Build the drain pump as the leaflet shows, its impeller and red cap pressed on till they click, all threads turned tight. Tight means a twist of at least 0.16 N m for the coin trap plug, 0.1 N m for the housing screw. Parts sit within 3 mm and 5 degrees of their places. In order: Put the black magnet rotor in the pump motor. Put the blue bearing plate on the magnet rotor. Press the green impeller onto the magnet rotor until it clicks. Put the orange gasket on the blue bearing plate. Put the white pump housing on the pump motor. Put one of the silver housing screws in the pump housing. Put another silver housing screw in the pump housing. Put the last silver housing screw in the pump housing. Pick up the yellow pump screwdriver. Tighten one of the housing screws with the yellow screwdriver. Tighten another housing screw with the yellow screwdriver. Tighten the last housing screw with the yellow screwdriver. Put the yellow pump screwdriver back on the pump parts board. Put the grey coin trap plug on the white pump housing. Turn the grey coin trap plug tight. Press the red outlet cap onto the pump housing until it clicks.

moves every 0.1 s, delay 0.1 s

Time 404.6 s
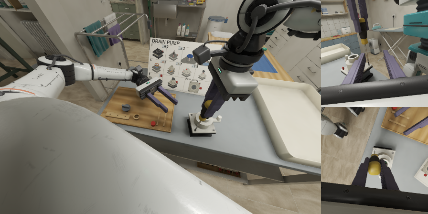C552 R541577305500600500499500600029e591496249 L513591320568505427427500432050e416553327 E532552

R501497500499451500500
R501497500500443500500
R501498500500442500500
R500499500500442500500
R500500501500442500500
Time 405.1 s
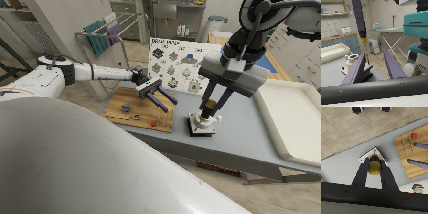C552 R541576304500600500419500559029e593502251 L513591320568505427427500432050e416553327 E532552

R501500500500442500500e504510502
R501500500500441500500
R500500501500441500500
R500500501500442500500
R500500501500442500500
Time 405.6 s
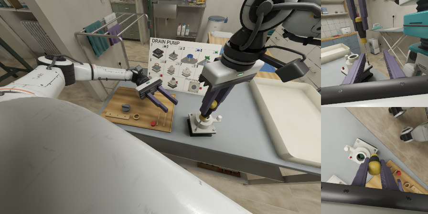C552 R541576305500600500411500453029e596508253 L513591320568505427427500432050e416553327 E532552

R500500500500441500500
R500500500499441500500e501507502
R500500501499441500500
R499500501500441500500
R499500500500442500500
